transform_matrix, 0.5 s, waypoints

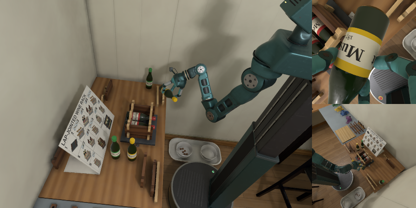R 445 -162 239, 34 6 -94, -85 -41 -33, 47, tips 0 -48 152, 20 12 149, -21 12 149. Base. Camera 359 739 1026, 13 -70 -71, -96 -28 10
matrix: 0.406 -0.849 0.339 0.445 -0.909 -0.413 0.056 -0.162 0.092 -0.331 -0.939 0.239; gripper: 0.047; thumb: 0.000 -0.048 0.152; index: 0.020 0.012 0.149; middle: -0.021 0.012 0.149
base: 0.000 0.000 0.000

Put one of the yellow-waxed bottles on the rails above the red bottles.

matrix: 0.746 -0.544 0.385 0.502 -0.547 -0.829 -0.111 -0.093 0.379 -0.128 -0.916 0.239; gripper: 0.032; thumb: 0.000 -0.004 0.134; index: 0.013 -0.011 0.141; middle: -0.003 -0.014 0.133
